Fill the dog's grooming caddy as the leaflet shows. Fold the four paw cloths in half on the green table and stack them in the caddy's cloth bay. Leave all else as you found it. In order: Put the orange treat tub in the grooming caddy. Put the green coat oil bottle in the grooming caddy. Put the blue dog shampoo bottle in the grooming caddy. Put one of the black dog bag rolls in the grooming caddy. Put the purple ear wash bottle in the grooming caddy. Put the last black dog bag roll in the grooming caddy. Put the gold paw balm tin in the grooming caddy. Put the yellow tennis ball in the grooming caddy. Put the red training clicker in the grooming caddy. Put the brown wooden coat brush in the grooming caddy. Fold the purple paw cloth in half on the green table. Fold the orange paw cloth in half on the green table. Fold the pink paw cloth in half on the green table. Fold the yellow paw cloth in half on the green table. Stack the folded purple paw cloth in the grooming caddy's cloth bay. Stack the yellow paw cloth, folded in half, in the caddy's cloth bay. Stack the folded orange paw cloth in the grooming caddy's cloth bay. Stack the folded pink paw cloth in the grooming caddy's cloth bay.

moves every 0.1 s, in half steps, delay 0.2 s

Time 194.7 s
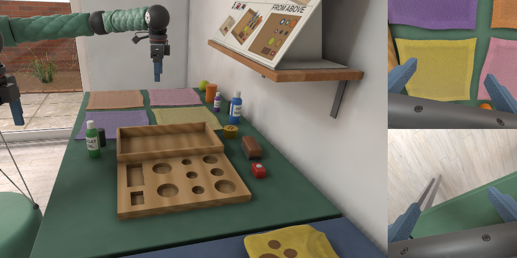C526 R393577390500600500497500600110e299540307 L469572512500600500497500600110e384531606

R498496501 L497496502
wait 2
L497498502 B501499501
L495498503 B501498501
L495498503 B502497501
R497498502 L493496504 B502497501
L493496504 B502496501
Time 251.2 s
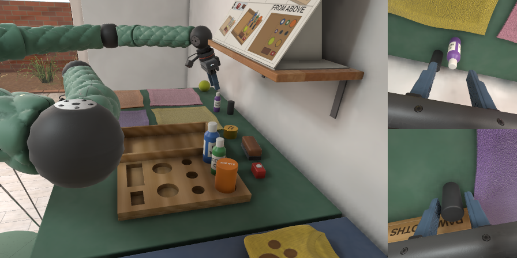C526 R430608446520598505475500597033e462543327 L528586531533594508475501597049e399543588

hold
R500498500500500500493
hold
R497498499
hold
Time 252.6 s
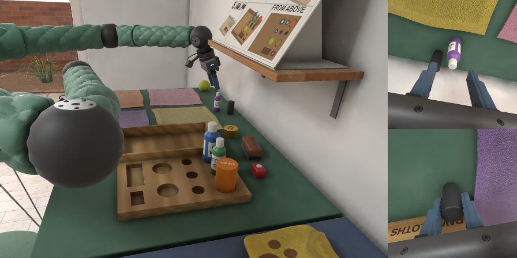C526 R430608446520598505475500597029e462543326 L528586531533594508475501597049e399543588

R499460498
R499446498e497468495
R502436496
R514434484
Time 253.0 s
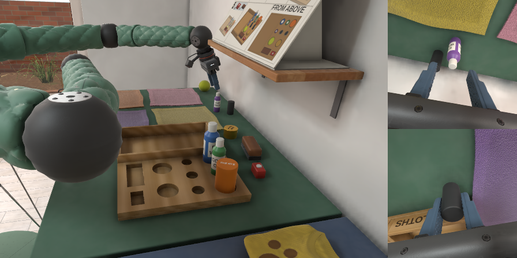C526 R430602446520598505475500597029e462540326 L528586531533594508475501597049e399543588

R528442470
R546462449
R559482436
R568492428e452510405
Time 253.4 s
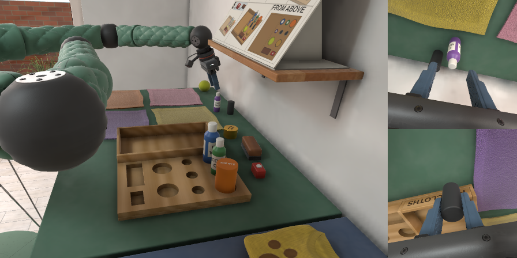C526 R435589440520598505475500597029e457532316 L528586531533594508475501597049e399543588

R569496430e452510412
R573496435e454510423
R576496440
R579498445
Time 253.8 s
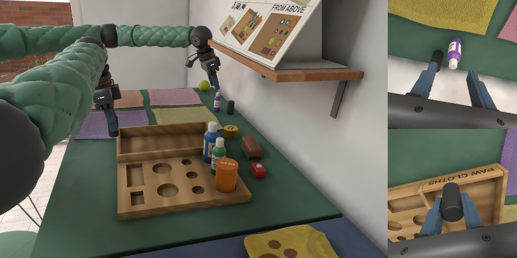C526 R450589425520598505475500597029e447534297 L528586531533594508475500597049e399543588

R580500451
R584500456
R587498462
R587500466e492504491
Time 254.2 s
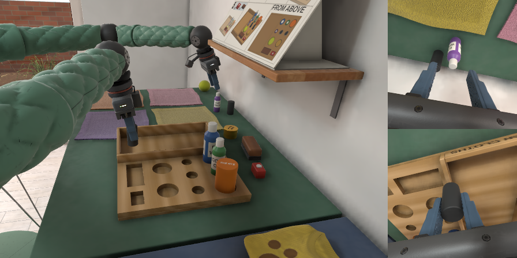C526 R465589415519598505475500597029e440536288 L528586531533594508475500597049e399543588

R588502468
R589502469
R589502469
R587504469
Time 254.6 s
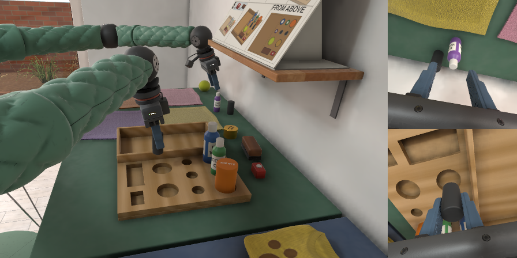C526 R484590407519598505475500597029e437537284 L528586531533594508475500597049e399544588

R577512472
R558524482
R535536492e512514511
R516536499e510512512
